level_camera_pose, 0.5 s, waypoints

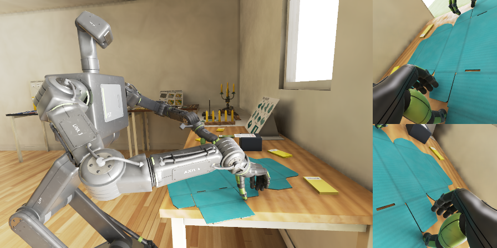R 190 339 579, 15 98 13, 70 -20 69, 45, tips 15 18 124, 21 78 126, 4 78 125, -12 79 122, -27 80 109. L 112 340 938, 13 99 -10, -78 16 61, 45, tips 14 -17 124, 21 -78 126, 4 -78 125, -12 -78 122, -27 -80 109. Base. Camera 360, -1 18 98, 100 4 0
R548585395515598513570480569045t500500500i500500500m500500500r500500500l500500500 L528585485513599490422516561045t500500500i500500500m500500500r500500500l500500500 B500500500

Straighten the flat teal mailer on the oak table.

R531586394512598512570483569051t502494500 L524586485511599489431516570050t502504501
